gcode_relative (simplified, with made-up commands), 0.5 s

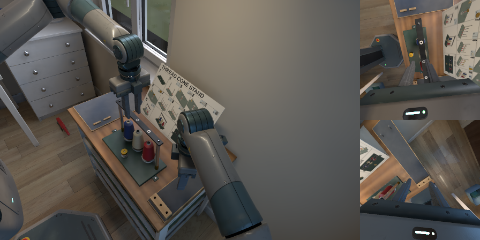R 529 -235 207, 0 0 -100, -67 -74 0, 61. L 531 64 257, 0 0 -100, 100 4 0, 35. Base. Camera 269 -418 798, 52 46 -72, 75 -64 13

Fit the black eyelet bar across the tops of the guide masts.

T1 G91 G1 X-0.5 Y0.3 Z0.3
T2 G91 G1 X-64.1 Y45.9 Z16.6
